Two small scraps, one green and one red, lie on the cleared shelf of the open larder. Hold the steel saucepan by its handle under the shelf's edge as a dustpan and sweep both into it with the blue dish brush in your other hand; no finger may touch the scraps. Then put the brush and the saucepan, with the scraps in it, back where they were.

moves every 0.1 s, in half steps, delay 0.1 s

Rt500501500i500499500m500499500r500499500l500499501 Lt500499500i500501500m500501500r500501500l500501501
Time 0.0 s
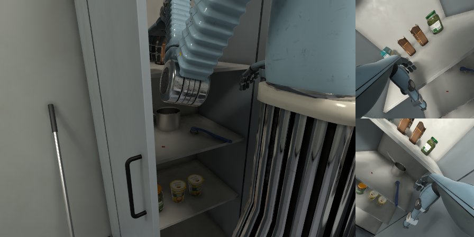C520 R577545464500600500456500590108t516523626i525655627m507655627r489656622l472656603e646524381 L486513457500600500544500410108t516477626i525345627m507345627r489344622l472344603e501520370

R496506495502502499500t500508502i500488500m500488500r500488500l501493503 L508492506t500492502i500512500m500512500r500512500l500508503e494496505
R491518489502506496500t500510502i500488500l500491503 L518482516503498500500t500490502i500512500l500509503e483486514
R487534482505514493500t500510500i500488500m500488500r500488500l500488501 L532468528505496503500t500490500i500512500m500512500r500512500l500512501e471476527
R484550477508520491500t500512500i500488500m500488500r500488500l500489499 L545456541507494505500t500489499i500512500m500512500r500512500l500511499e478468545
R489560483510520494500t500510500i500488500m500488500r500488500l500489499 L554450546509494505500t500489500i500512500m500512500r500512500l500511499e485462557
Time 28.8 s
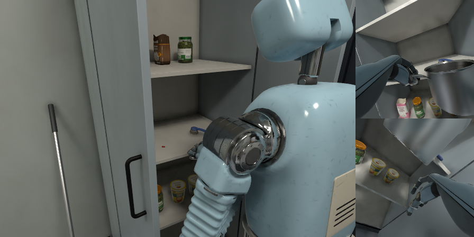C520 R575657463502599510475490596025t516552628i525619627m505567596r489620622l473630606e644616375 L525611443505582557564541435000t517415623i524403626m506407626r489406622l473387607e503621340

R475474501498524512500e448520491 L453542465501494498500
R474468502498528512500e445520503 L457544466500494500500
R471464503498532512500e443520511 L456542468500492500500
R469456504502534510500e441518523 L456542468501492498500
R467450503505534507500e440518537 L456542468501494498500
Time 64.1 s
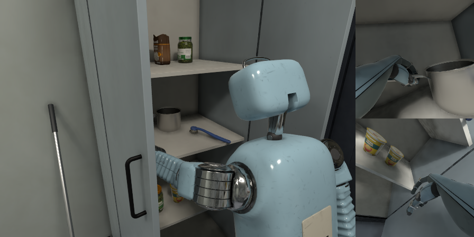C520 R575694462505599509495491599025t517552628i525619627m505567595r489620623l473630606e620651359 L458599546536578551518548414000t517414623i524404626m506407626r489406622l473387607e473596422

L501500498500500500500t499522505i502479502m501476502r500481502l500495500
Lt500526505i501479502m501471501r500477501l500489500
Lt500524503i500481500m500479500r500484500l500490500
Lt500515500m499490499r500488498l500489499
L500500500t500505500r500493499l500493499
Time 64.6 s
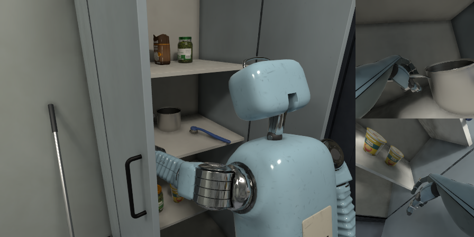C520 R575694462505599509495491599025t517552628i525619627m505567595r489620623l473630606e620651359 L458599546536578551517548414042t517439629i525381628m507379628r489382624l472376607e472596422

hold
Lt500499498
hold
Ll500501500
hold
Ll500502500
Ll500502500
Ll500502500
hold
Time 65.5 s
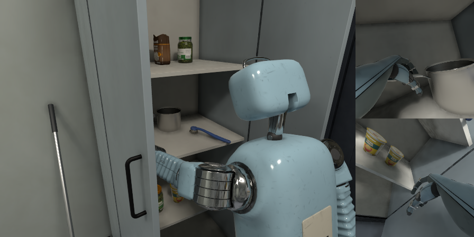C520 R575694462505599509495491599025t517552628i525619627m505567595r489620623l473630606e620651359 L458599546536578551517548414053t516446628i525376628m506376627r489375623l473371606e473596423

L501494498l500501500
L505478494496504500500
L508458488494508499500
L514440487494510499500
L521434490498508499500
L532426499506502497500
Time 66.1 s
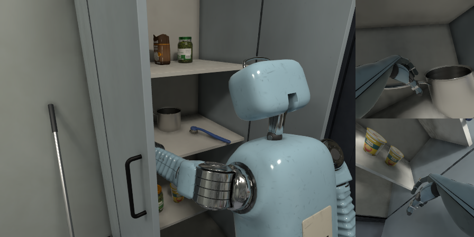C520 R575694462505599509495491599025t517552628i525619627m505567595r489620623l473630606e620651359 L460591544539580546513545412053t516446628i525376628m506376627r489375623l473372606e471591423

L540420505513498493500
L543420509517496493500
R500500500 L540430509517498493500
L530448507512498495500
L519464503506498497500
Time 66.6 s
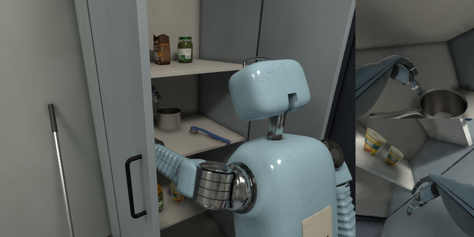C520 R575694462505599509495491599025t517552628i525619627m505567595r489620623l473630606e620651359 L470571546542572555516553417053t516446628i525376628m506376627r489375623l473372606e472588423

hold
L503496499503500499500
hold
hold
L500498500
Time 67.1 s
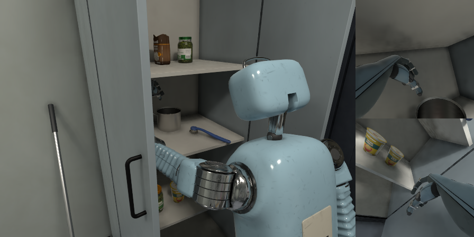C520 R575694462505599509495491599025t517552628i525619627m505567595r489620623l473630606e620651359 L473566546543570558518556419053t516446628i525376628m506376627r489375623l473372606e472588424

hold
hold
hold
hold
hold
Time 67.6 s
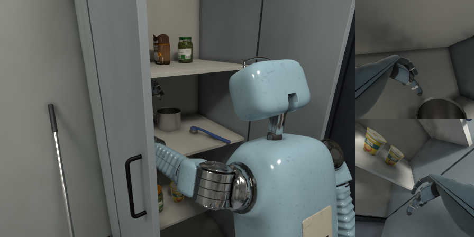C520 R575694462505599509495491599025t517552628i525619627m505567595r489620623l473630606e620651359 L473566546543570558518556419053t516446628i525376628m506376627r489375623l473372606e472588424

hold
hold
hold
hold
hold
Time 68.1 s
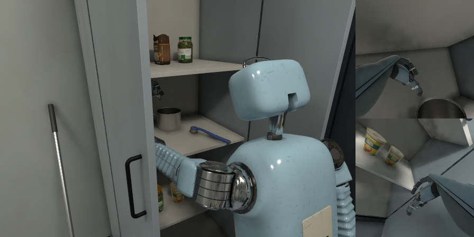C520 R575694462505599509495491599025t517552628i525619627m505567595r489620623l473630606e620651359 L473566546543570558518556419053t516446628i525376628m506376627r489375623l473372606e472588424

done
